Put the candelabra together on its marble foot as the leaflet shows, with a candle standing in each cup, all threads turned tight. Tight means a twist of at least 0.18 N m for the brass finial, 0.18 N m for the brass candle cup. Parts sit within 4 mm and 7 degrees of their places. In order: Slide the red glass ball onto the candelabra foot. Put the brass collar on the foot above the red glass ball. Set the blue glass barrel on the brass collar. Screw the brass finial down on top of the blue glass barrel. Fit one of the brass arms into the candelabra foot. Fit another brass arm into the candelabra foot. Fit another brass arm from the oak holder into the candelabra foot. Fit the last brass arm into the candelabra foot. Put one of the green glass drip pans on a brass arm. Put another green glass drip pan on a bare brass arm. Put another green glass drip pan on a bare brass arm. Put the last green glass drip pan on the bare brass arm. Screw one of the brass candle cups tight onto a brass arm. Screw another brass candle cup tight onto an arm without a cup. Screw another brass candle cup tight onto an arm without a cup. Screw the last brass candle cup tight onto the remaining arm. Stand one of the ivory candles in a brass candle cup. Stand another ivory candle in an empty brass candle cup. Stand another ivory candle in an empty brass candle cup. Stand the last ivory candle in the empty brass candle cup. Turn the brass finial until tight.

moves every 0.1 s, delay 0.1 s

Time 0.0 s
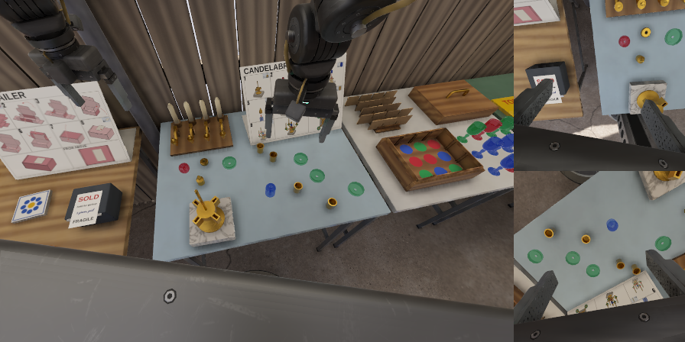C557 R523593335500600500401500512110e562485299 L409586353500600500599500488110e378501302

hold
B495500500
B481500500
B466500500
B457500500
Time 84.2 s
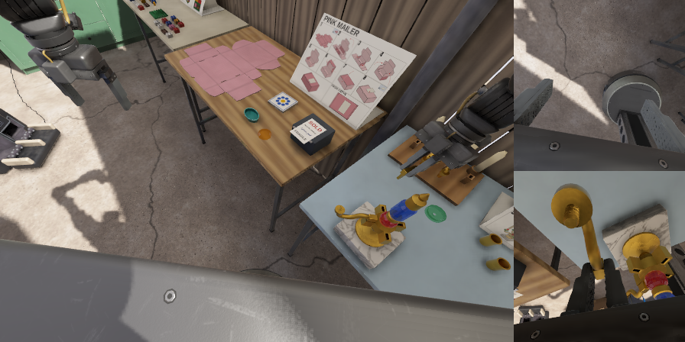C557 R598620324468593481550500414014e644536284 L409586353500600500599500488110e377501302

R474491463499448500500e475473525
R476491465499451500500e475479524
R480492472500460500500e478484520
R486495480500472500500e482489515
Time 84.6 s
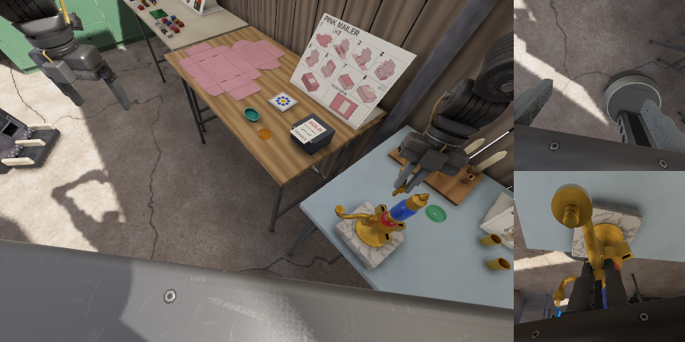C557 R588617310486593465593500464014e635528293 L409586353500600500599500488110e378501302

R492497490500485500500e489494509
R498499496500494500500
hold
hold
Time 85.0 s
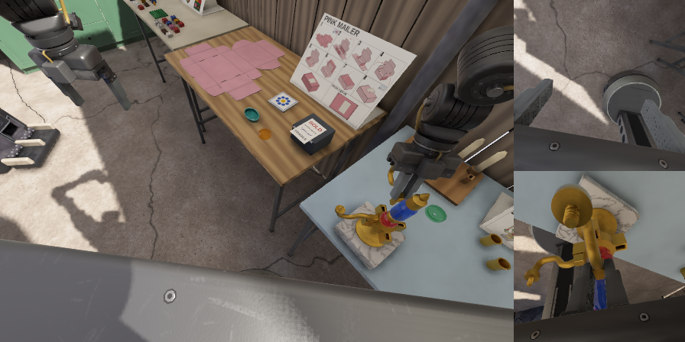C557 R585616307494593463598500482014e632526295 L409586353500600500599500488110e378501302

hold
R499509500
R499519500
R499522499
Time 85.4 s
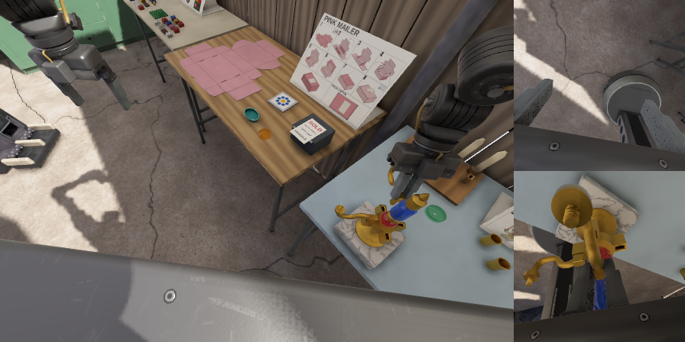C557 R585618307493593463598500482014e632528296 L409586353500600500599500488110e378501302

R500518500
R500512500
R500511500
R500512500
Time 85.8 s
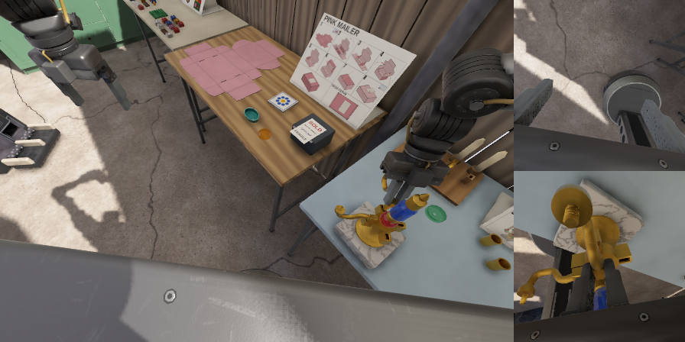C557 R585624307493593463598500482014e632532297 L409586353500600500599500488110e377501301

R500515500
R501515500
R501511500
R501506500
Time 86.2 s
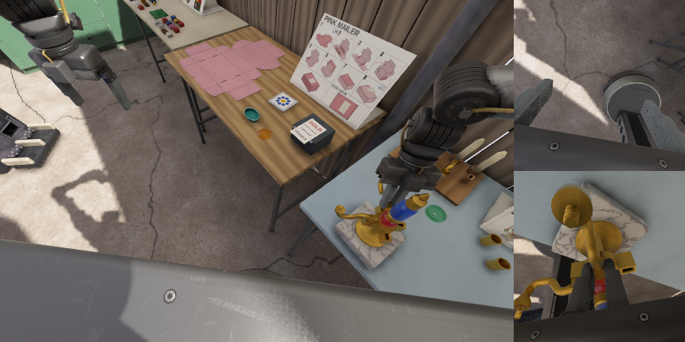C557 R585630306493593463598500482014e632536298 L409586353500600500599500488110e377501301

hold
R501500500500499499500
hold
hold
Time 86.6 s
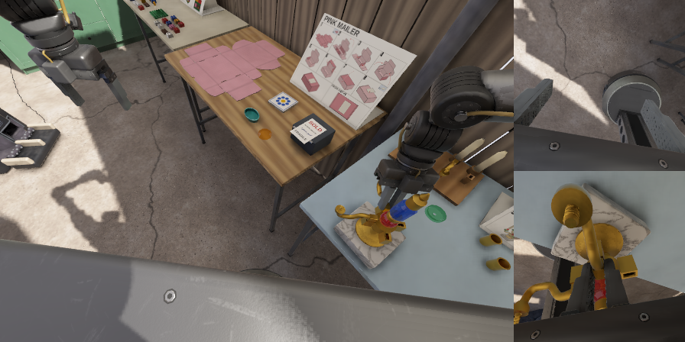C557 R585631307494593463598500483014e632536299 L409586353500600500599500488110e378501302

R501501500500500500512
hold
hold
R500500500
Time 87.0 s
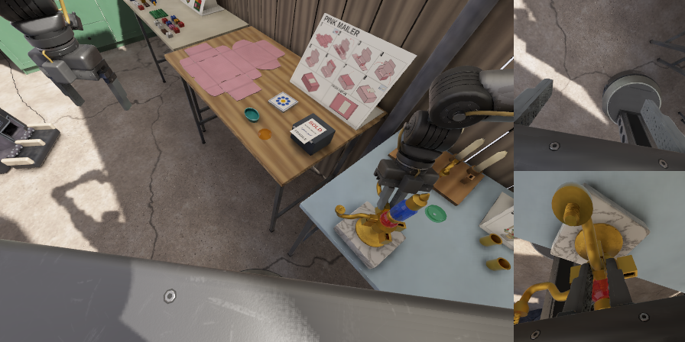C557 R585631307494593463598500483026e632537299 L409586353500600500599500488110e378501302

R499495500
R499488500
R501479502500509500500
R503472505500525500500e518486477
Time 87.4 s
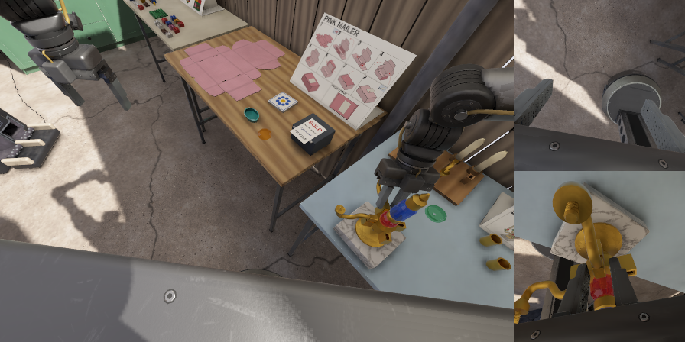C557 R585628307494593463598500482026e632534298 L409586353500600500599500488110e378501302

R510471512500541500505e528491465
R519477520500552500500e533498458
R527486527500557500500e533509457
R531494532500558500500e530514459
